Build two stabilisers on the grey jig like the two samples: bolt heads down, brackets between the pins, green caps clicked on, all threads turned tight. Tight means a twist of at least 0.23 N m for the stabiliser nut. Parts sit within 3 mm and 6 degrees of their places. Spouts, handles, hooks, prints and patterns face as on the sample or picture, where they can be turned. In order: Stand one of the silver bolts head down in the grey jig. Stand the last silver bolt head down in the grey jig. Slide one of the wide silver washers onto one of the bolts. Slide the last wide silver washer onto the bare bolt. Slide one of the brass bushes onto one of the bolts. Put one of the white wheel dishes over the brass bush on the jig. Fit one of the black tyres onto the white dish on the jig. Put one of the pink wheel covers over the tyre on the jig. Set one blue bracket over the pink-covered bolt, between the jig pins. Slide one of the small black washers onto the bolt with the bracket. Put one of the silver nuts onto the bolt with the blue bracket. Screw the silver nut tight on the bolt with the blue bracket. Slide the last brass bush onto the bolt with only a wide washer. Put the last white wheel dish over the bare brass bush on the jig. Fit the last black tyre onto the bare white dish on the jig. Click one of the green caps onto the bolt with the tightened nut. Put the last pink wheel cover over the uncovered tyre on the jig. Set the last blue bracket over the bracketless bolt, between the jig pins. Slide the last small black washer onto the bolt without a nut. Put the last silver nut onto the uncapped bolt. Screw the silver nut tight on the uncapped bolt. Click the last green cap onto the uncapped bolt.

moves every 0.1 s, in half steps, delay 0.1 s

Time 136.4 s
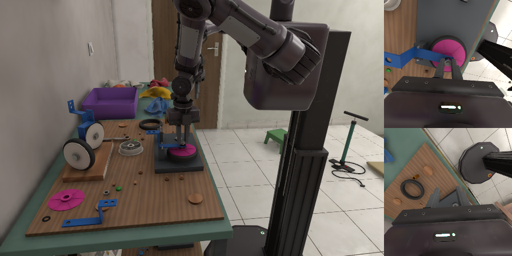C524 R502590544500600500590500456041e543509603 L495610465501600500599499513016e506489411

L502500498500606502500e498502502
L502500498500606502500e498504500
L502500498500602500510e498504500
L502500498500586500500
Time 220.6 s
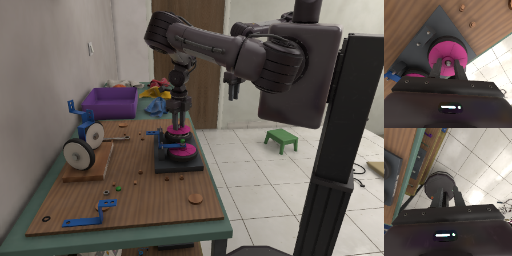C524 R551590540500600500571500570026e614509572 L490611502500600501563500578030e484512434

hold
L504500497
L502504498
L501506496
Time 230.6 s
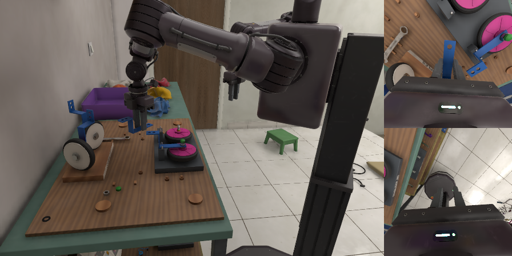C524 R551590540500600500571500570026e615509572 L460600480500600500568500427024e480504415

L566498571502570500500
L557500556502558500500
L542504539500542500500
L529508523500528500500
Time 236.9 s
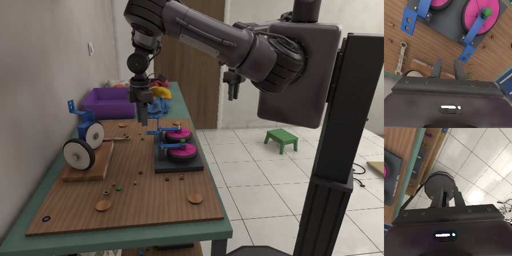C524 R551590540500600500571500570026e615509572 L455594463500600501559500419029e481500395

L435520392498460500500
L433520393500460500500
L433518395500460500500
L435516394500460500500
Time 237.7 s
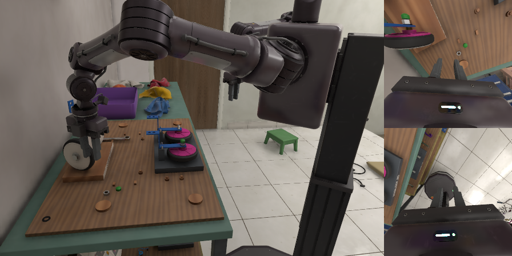C524 R551590539500600500571500570026e615509572 L425603416500600500595500470029e482509375

L436524400500462502500e489538506
L441530403498464502500e484542521
L452542418498468500500e480550534
L462550440500476502500
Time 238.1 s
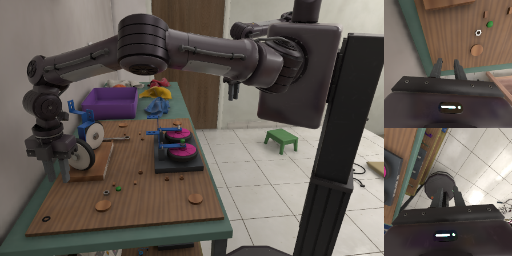C524 R550590539500600500571500570026e615509572 L410609394501600500600499499029e480518378

L479550463500486502500
L491540483498494502500
L499526494
L504510499500498500500
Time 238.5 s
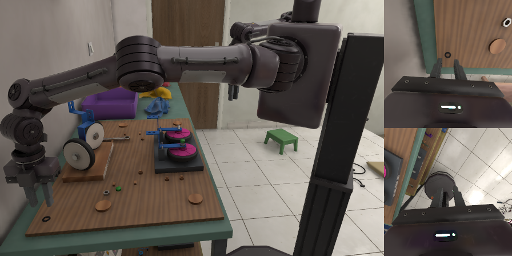C524 R550590539500600500571500570026e615509572 L406620387500600500600500508029e478525382

L504502501
hold
hold
hold
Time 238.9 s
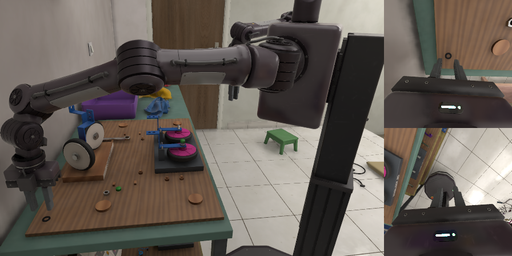C524 R550590539500600500571500570026e615509572 L406621387501600500600499509029e478526383

hold
hold
L507496503
hold
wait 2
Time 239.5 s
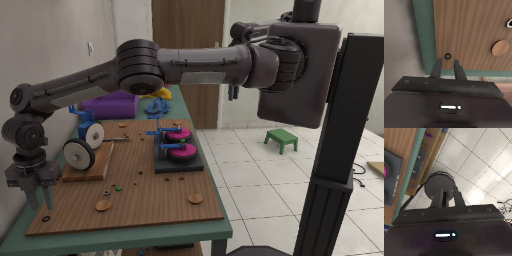C524 R550590539500600500571500570026e615509572 L406620387500600500600500509029e478526383

L504502501
L504508501
L504520501
L504532501
L504536501
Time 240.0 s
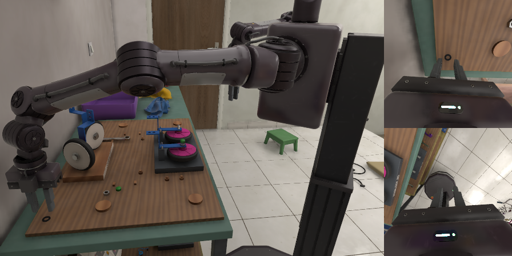C524 R551590539500600500571500570026e615509572 L406624388501600500600499509029e477529384

L502532502
L502520500
L504508499
hold
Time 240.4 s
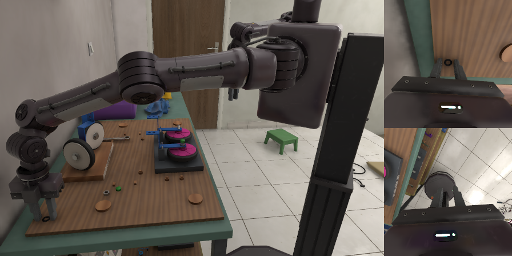C524 R550590539500600500571500570026e615508572 L406630388500600500600500509029e477532386

hold
L506502499500500500486
hold
hold
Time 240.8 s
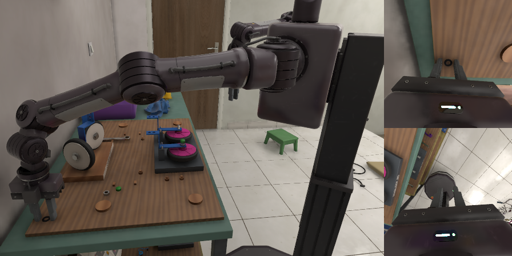C524 R551590540500600500571500570026e615509572 L406630388500600500600500509029e477532386

hold
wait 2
L504502499500500500494
hold
hold
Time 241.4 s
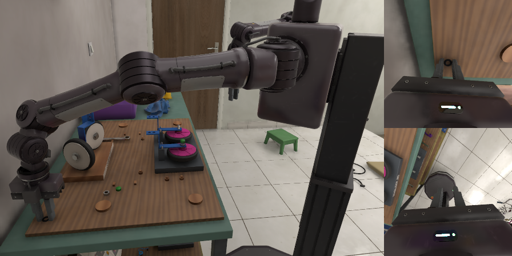C524 R551590540500600500571500570026e615509572 L406630388500600500600500509019e477532386

L504498499
L506490501
L509470504
L512448510
L528434531
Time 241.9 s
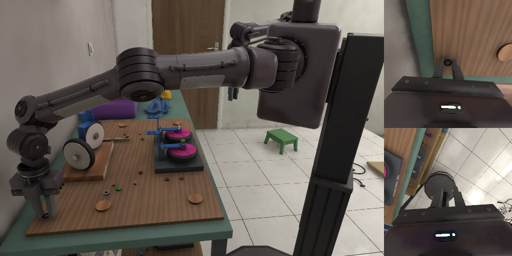C524 R550590539500600500571500570026e615509572 L407624389500600500600500509019e478527382

L545430555
L559436574
L569450587
L573460594
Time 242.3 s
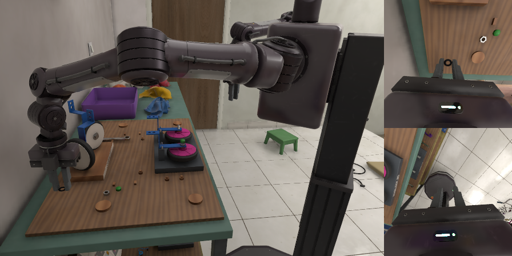C524 R551590539500600500571500570026e615509572 L418611404499600500600501509019e482518372

L573464596
L573466596
L573468596
L573466596e492476532
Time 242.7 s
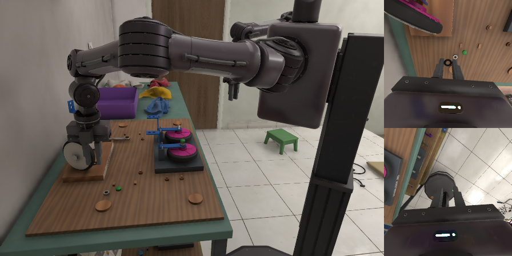C524 R550590539500600500571500570026e615508572 L434604426500600500600500509019e482515373

L573466594e491468540
L573466594e491462551
L573466596e491466559
L573468594e494464564
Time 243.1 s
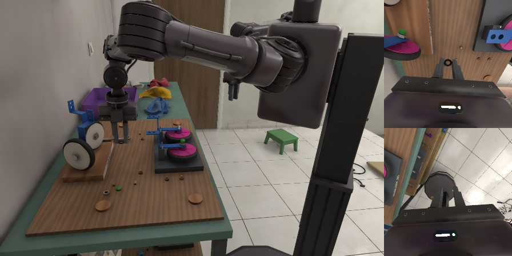C524 R551590540500600500571500570026e615508572 L450596447500600500600500509019e481507383

L573468594e497464570
L573466594e500466577
L573466594e507462580
L571466594e510468584
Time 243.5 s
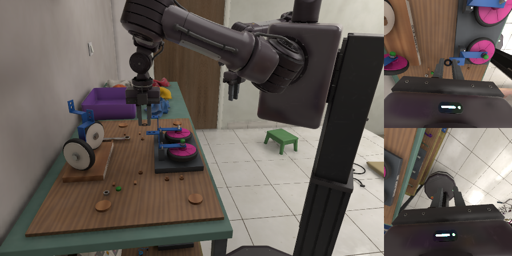C524 R551590540500600500571500570026e615509572 L466589468500600500600500509019e481498398

L570468593e516470586
L570472591e525470587
L568482589e524484585
L562506578e517506580
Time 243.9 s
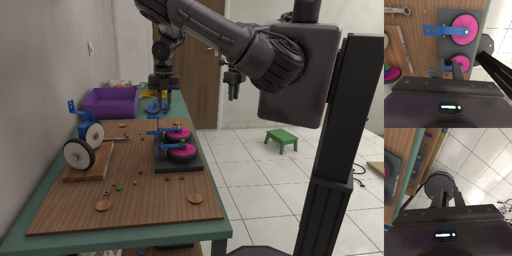C524 R551590540500600500571500570026e615509572 L481584489500600500600500509019e486492417

L551534566
L535556544
L521566525
L510560508
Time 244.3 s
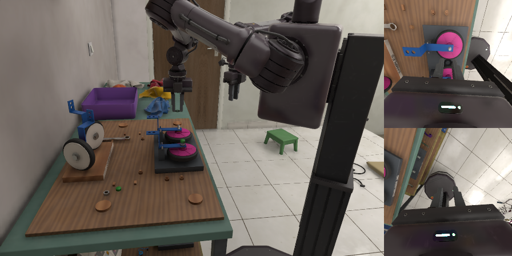C524 R551590540500600500571500570026e614509572 L490595500500600500600500509019e487499430

L504544501
L504526497e493526507
L502512498
hold
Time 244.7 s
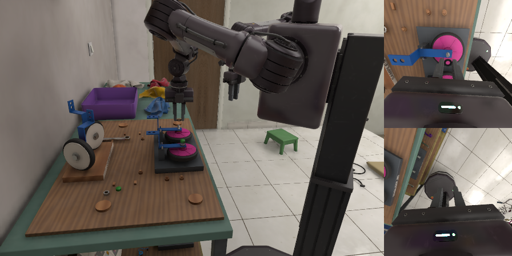C524 R551590540500600500571500570026e615509572 L490602501500600500600500509019e486504432

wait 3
L501500496
L499500494
L499500492
hold
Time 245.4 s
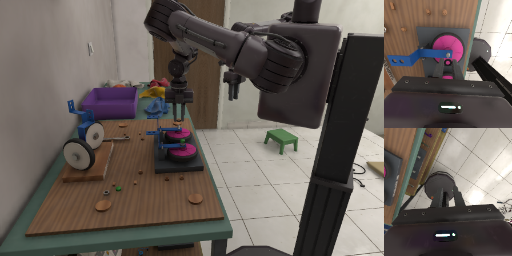C524 R551590540500600500571500570026e615509572 L490602501500600500600500509019e485504431

hold
hold
L500500502
L501506504
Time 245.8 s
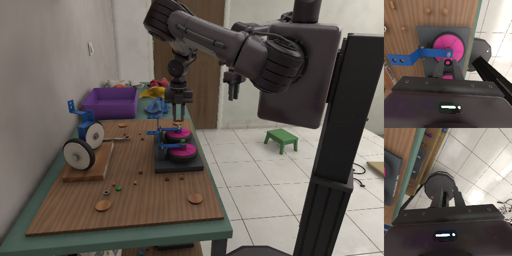C524 R551590540500600500571500570026e615509572 L490602501500600500600500509019e486504431

L501516506
L501522506
L501522504
L502518500
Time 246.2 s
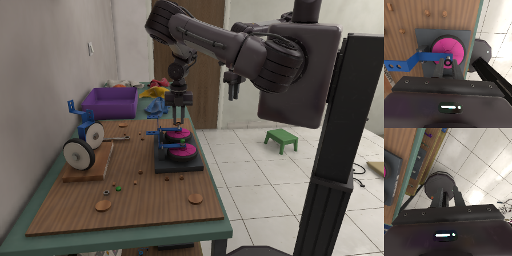C524 R551590540500600500571500570026e615509572 L490607502500600500600500509019e486507434

L501510496
L501506496
hold
hold
